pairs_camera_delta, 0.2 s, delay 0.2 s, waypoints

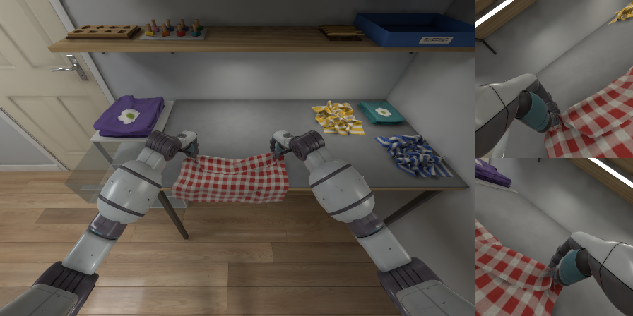R 180 -25 870, -5 50 86, -20 -85 49, 0, tips 22 59 151, 31 74 154, 6 50 149. L -202 -23 871, 4 51 86, -15 85 -50, 0, tips 19 -47 153, 30 -64 155, 6 -62 152. Base. Head 0 49. Camera 1494, 0 -66 -75

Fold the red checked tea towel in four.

R: position x=+0 y=-18 z=+19 rotation rx=+0.4 ry=+0.0 rz=+0.1 thumb thumb_x=+5 thumb_y=+30 thumb_z=-16 index index_x=-2 index_y=-21 index_z=-8 middle middle_x=+1 middle_y=-1 middle_z=+0 | L: position x=+0 y=-18 z=+19 rotation rx=+0.4 ry=+0.0 rz=-0.1 thumb thumb_x=+7 thumb_y=-37 thumb_z=-17 index index_x=-2 index_y=+29 index_z=-14 middle middle_x=+1 middle_y=+6 middle_z=-3 | base forward=+0 left=+0 turn_left=+0.0 | head pan=-0.1 tilt=+0.0
